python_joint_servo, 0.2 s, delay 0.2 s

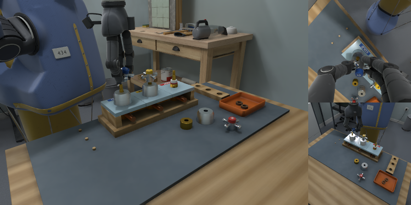R joints 137 38 -111 129 -74 34 66, 554 -154 984, 0 0 -100, -39 92 0, 13, tips 0 -19 176, 15 14 176, -15 19 178. Torso joints 469. Camera 941 -592 1165, -48 76 -43, 85 52 -3
arm.servo_j([2.398, 0.670, -1.945, 2.257, -1.295, 0.594, 1.151])
arm.gripper.move(0.013)
arm.move_thumb(0.000, -0.019, 0.176)
arm.move_index(0.015, 0.014, 0.176)
arm.move_middle(-0.015, 0.019, 0.178)
torso.move(0.469)

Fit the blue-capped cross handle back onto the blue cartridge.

arm.servo_j([2.432, 0.766, -1.939, 2.354, -1.214, 0.462, 1.089])
arm.gripper.move(0.000)
arm.move_thumb(0.000, -0.012, 0.173)
arm.move_index(0.015, 0.014, 0.177)
arm.move_middle(-0.015, 0.008, 0.174)
torso.move(0.467)
